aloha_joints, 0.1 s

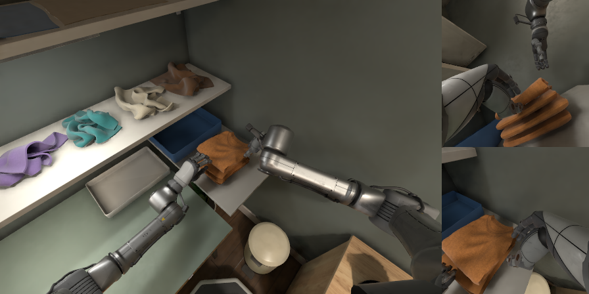R joints 29 40 -51 115 17 -78 110, 617 -149 1022, 12 46 -88, 81 -55 -18, 43, tips 14 22 134, 25 80 135, 7 80 135, -11 81 132. L joints 10 19 -43 79 9 26 12, 607 27 948, 63 -62 -47, -34 33 -88, 21, tips 16 -33 134, 25 -70 135, 7 -71 135, -11 -71 131. Torso joints 929. Base. Camera 131 -5 1623, 65 -4 -76, -6 -100 0
[0.167, 0.324, -0.743, 1.375, 0.152, 0.451, 0.204, 0.20, 0.016, -0.033, 0.134, 0.025, -0.070, 0.135, 0.007, -0.071, 0.135, -0.011, -0.071, 0.131, 0.513, 0.703, -0.894, 1.999, 0.295, -1.370, 1.924, 0.41, 0.014, 0.022, 0.134, 0.025, 0.080, 0.135, 0.007, 0.080, 0.135, -0.011, 0.081, 0.132, 0.929, 0.000, 0.000, 0.000]

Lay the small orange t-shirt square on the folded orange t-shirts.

[0.183, 0.308, -0.744, 1.353, 0.155, 0.449, 0.200, 0.25, 0.015, -0.028, 0.135, 0.025, -0.070, 0.135, 0.007, -0.070, 0.135, -0.011, -0.071, 0.131, 0.514, 0.703, -0.894, 1.998, 0.296, -1.370, 1.924, 0.41, 0.014, 0.022, 0.134, 0.025, 0.081, 0.136, 0.007, 0.080, 0.135, -0.012, 0.081, 0.132, 0.928, 0.000, 0.000, 0.000]
